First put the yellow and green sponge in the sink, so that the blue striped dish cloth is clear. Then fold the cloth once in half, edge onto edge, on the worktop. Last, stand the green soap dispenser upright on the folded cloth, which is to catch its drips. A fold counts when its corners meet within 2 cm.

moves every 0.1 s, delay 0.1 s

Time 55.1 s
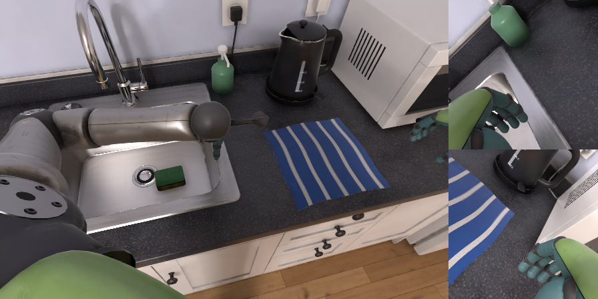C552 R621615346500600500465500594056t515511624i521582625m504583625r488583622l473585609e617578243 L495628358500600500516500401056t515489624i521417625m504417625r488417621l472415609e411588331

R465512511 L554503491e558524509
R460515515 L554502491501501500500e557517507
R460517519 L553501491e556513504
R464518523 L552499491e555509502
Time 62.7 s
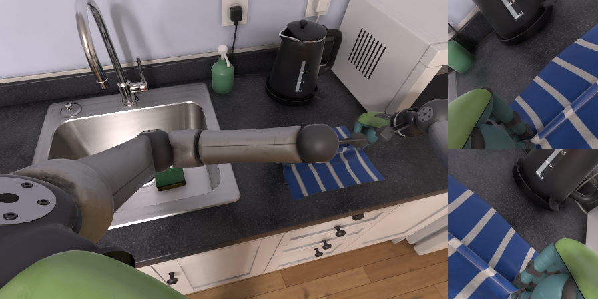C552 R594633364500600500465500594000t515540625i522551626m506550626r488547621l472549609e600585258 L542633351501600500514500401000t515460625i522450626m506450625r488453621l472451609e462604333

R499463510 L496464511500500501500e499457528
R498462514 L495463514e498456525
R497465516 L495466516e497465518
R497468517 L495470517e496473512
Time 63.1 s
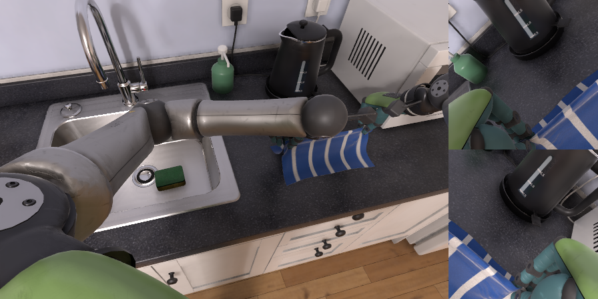C552 R593618368500600500466500594000t515540625i522551626m506550626r488547621l472549609e600578262 L541618355500600500514500401000t515460625i522450626m506450625r488453621l472451609e462589343

R498475515 L495477516e496481508
R498482512 L496483512e497483507
R500491506 L498490507500499501500e498488504
R501496502
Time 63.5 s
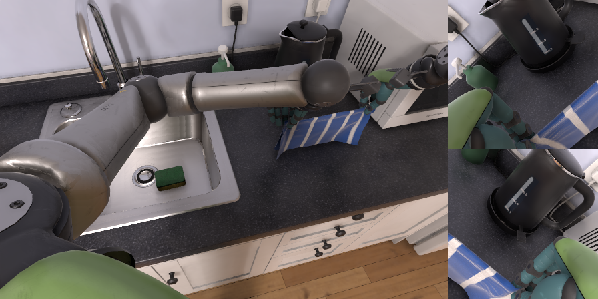C552 R592608374500600500466500594000t515540625i522551626m506550626r488547621l472549609e595569269 L539607361500600500513500401000t515460625i522450626m506450625r488453621l472451609e460579347

L500500500500500500500
hold
hold
hold
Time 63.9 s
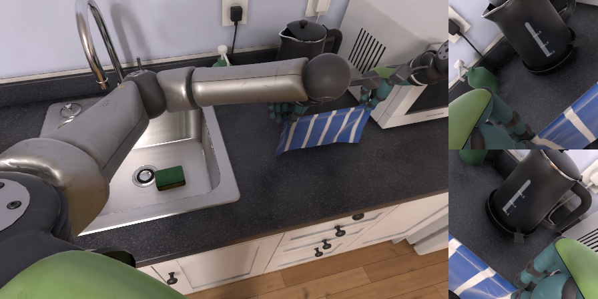C552 R592607374500600500466500594000t515540625i522551626m506550626r488547621l472549609e595568270 L539606361500600500514500401000t515460625i522450626m506450625r488453621l472451609e460578348

hold
hold
hold
hold
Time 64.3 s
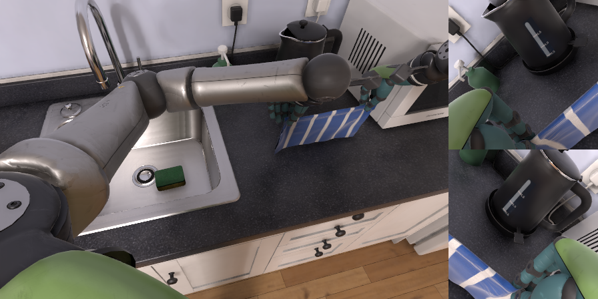C552 R592607374500600500466500594000t515540625i522551626m506550626r488547621l472549609e595568270 L539606361500600500514500401000t515460625i522450626m506450625r488453621l472451609e460578348

hold
hold
hold
R501501499 L499501498
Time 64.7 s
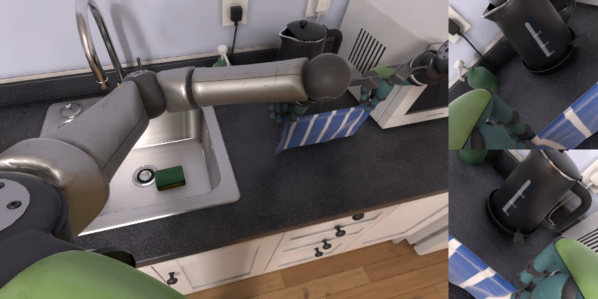C552 R592607374500600500466500594000t515540625i522551626m506550626r488547621l472549609e595568270 L539606361500600500514500401000t515460625i522450626m506450625r488453621l472451609e460578348

R503503493 L500504492e501496501
R505506485 L502507485e503492502
R508509477 L505509478e507490503
R509512472 L506511472e510489502
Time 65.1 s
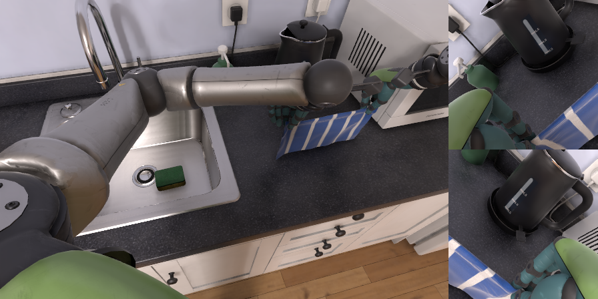C552 R592608371500600500466500594000t515540625i522551626m506550626r488547621l472549609e598571267 L540608358500600500514500401000t515460625i522450626m506450625r488453621l472451609e461576348

R509515469 L506515469e513489502
R509517468499500501500 L506517469e514489501
R509520469 L506520470e516490500
R508522470 L506523471e517491499
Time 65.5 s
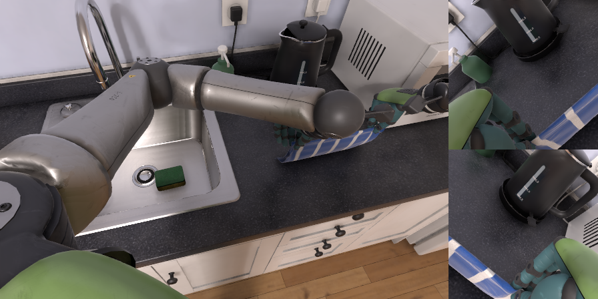C552 R596614359500600500466500594000t515540625i522551626m506550626r488547621l472549609e608579255 L543613346500600500514500401000t515460625i522450626m506450625r488453621l472451609e466572349

R508524473 L505525473e518492498
R508526475 L504526475e519492498
R507526478 L504526478e518491497
R506524481 L503524481e518490497
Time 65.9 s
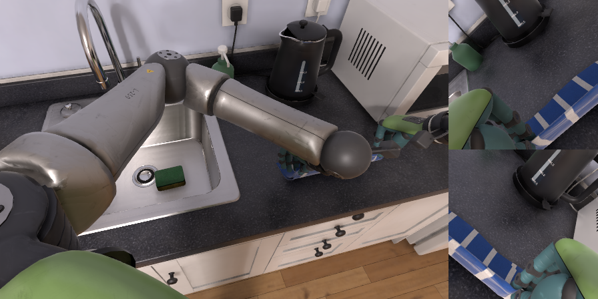C552 R599624347500600499466500594000t515540625i522551626m506550626r488547621l472549609e613586243 L546624334500600500514500401000t515460625i522450626m506450625r488453621l472451609e474568348

R504519486 L502519486e514493497
R503514490 L501514490e509497498
R503507495 L500508494e505499499
R502503498
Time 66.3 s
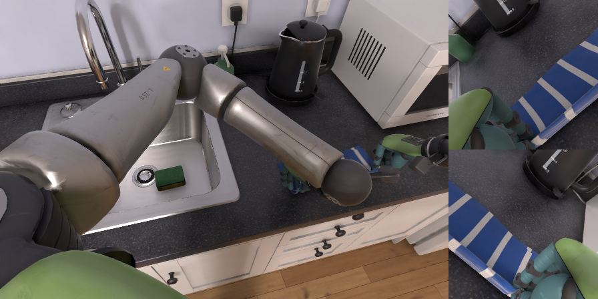C552 R600632341499600499466500594000t515540625i522551626m506550626r488547621l472549609e614591236 L547632328500600500514500401000t515460625i522450626m506450625r488453621l472451609e481565347

R502500499 L499501499
hold
hold
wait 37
R502500498t506541476i496476488m499488493r500502501l500502500 L500501497t506460477i497522488m498510494r499497501l500498501
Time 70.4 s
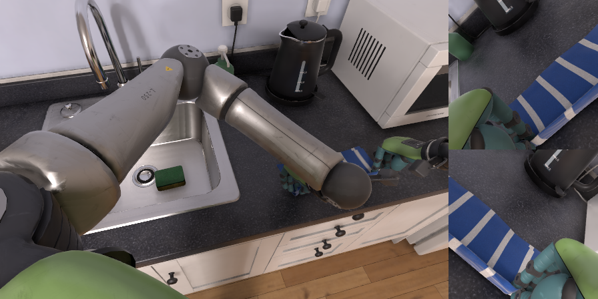C552 R600633341499600499466501594000t515540625i522551626m506550626r488547621l472549609e614591236 L548632328500600500514500401000t514460625i522450625m506450625r488453621l472451609e481565347

R503500495t503522489i498491495m499500497r499510501l498510501 L500501494t503484493i499500499m498493500r499487502l497487503
R504500490t500494498i499511499m498513499r499517501l498516501 L501501490t501518501i500476502m499473502r498470502l499471502e506499498
R505500487t498481500i500518500m497518500r500517500l500522500 L502500487t501533500i500467500m502467501r500466500l501469500e511495497
R505500484t499477501i498519499m498517500r501510499l502515499 L504500483t500537500i499471498r501477498l503477498e515492496
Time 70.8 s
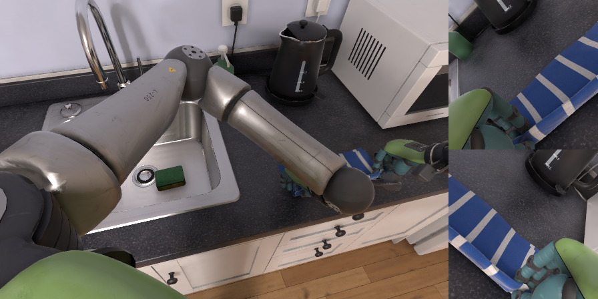C552 R601633338500600499466501594003t515540623i522557625m505558625r487560622l471562610e615591233 L548633325500600500514500401016t515465624i522436627m503433627r486432624l470429612e483565346

R504499481t500485501i499512500r501509499 L505499481t500520499i499485498m501488499e517494494
R504495481t500496500i499504500m499504500 L505495482t500506499i500495499r501496499l501496498e516490494
R504489484l500501500 L504490485l500496499e515484495
R502480490i500499500 L502480490t500499500e510476498
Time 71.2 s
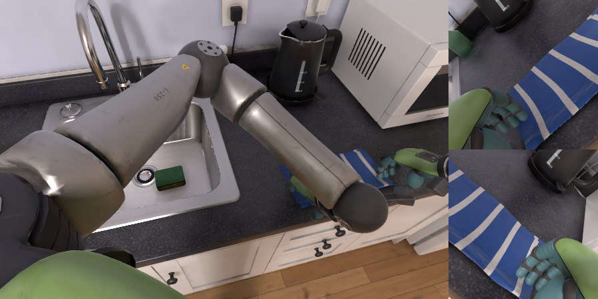C552 R603631330500600499466500594036t515521624i521572626m504572625r488571621l473573609e618591226 L550631317500600500514500401063t515493624i521415625m504415626r488415622l473414610e490561344

R503474494 L500473498500499500500l500497499e504468500
R513476491 L493477514500495500500l500498499e493468504
R526483485 L486483529500489499500e482470508
R528488484m500499500 L481484539500485499500l499498499e472476511
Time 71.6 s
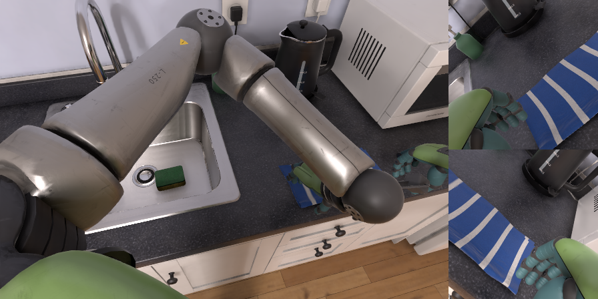C552 R608621326500600499466501594035t515522624i521572625m504572625r488571621l472574609e622588223 L548622320500600500519500402062t515492624i521414625m504415626r488414622l473413610e491549344

R523491486 L479483544501484499500l499498499e467484511
R514495492 L478483547501484499500e465489510
R505498497 L478483546501483499500l500498499e467491509
L477483546501483499500e469492507
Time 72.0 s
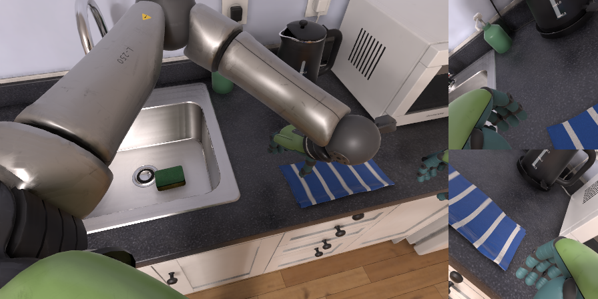C552 R616618321500600500466500594035t515522624i521571625m504571625r488571621l472574609e624585217 L539614339502600501542500409062t515492624i521414625m504415626r488414622l473414610e478541349

L478483546501484499500e471493505
L478483546501483500500l499496499e474493503
L477483546502483500500l499496499e479487501
L478483546502483499500l499496499e482482499
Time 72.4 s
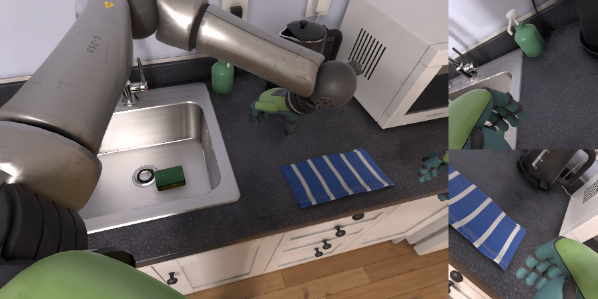C552 R616618321500600499466500594035t515522624i521572625m504571625r488571621l472574609e624585217 L529607359503600503564501423062t515492624i521414625m504415626r488414622l473414610e464538351

L478482546502483499500l499497499e484486499
L478482546501483499500e486493500
L478483546501484499500e489497500
L478483546502484499500e492498500
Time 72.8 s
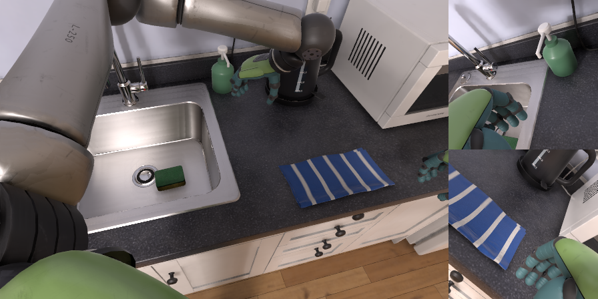C552 R616618321500600499466501594035t515522624i521572625m504571625r488571621l472574609e624585217 L519599379503600505581500442062t515492624i521414625m504415626r488414622l472412609e457532351

L478483547502483499500e497498500
L478485546501483499500e502499500
L478486546501485500500
L478488548501491500500
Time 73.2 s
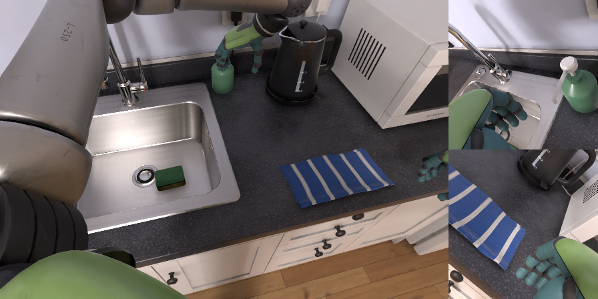C552 R616618321500600499466501594035t515522624i521572625m504571625r488571621l472574609e624585217 L509592400503600507593499464062t515492624i521414625m504415626r488414622l472412610e455532351

L479491548
L480494547
L482497545
L486500538
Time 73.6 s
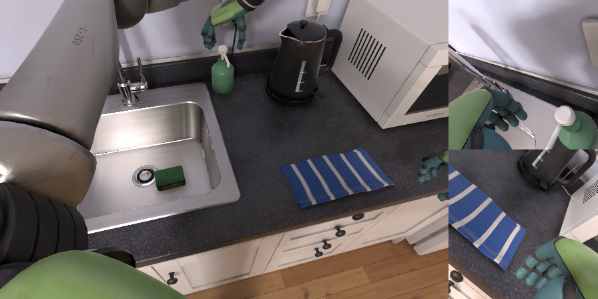C552 R616618321500600499466501594035t515522624i521572625m504571625r488571621l472574609e624585217 L499589421503600507595499470062t515492624i521414625m504415626r488414622l472412610e459534351

L490501529
L495501516
hold
L501500500501501500500
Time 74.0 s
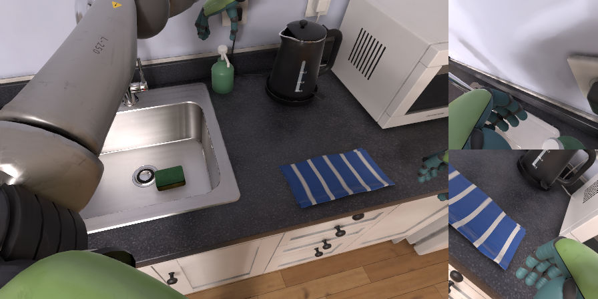C552 R616618321500600499466501594035t515522624i521572625m504571625r488571621l472574609e624585217 L495589431503600507595499469062t515492624i521414625m504415626r488414622l472412610e467538351

hold
hold
L504509502502500500500
L508518504504500500500e508507500
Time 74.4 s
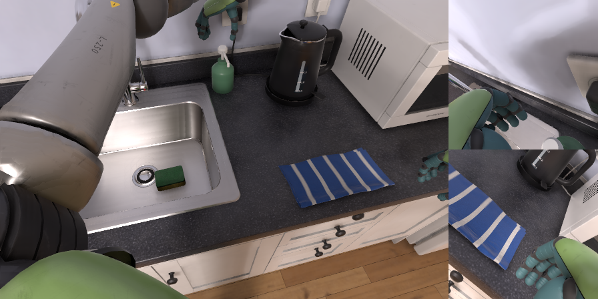C552 R616618321500600499466501594035t515522624i521572625m504571625r488571621l472574609e624585217 L496589431503600508595499469062t515492624i521414625m504415626r488414622l472412610e466537351

L508527505e511511500
L505531505
L503531504501500500500
L501528503
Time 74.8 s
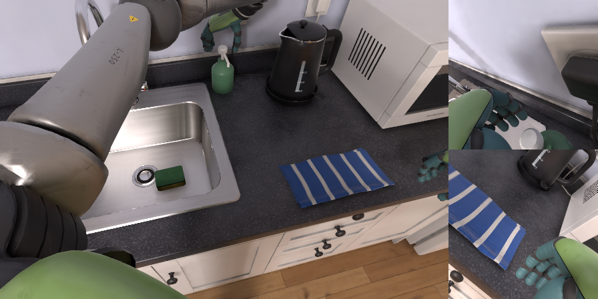C552 R616618321500600499466501594035t515522624i521572625m504571625r488571621l472574609e624585217 L499601433503599511595500469062t515492624i521414625m504415626r488414622l472412610e470543351

L501522502
L501516502
L501508501
L500502500
